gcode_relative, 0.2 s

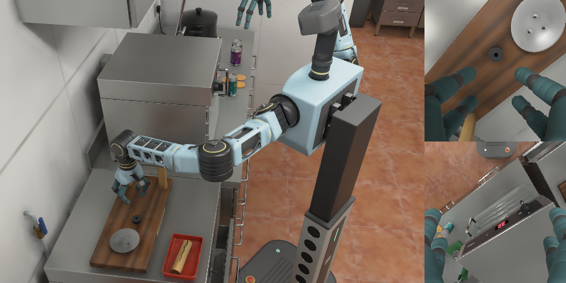R 348 -14 594, 0 0 -100, 0 100 0, 112, tips 19 -66 131, 19 66 131, -19 66 131, -19 -66 131. L 343 602 167, 0 0 -100, 18 98 0, 40, tips 18 28 131, 19 -28 131, -19 -28 131, -19 28 131. Base. Camera -480 1130 1178, 51 -58 -64, -74 -67 1

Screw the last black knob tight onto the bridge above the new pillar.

T1 G91 G1 X0.0 Y0.3 Z0.0
T2 G91 G1 X-0.7 Y0.8 Z-38.7 A-0.2 B0.1 C4.3 S39.6
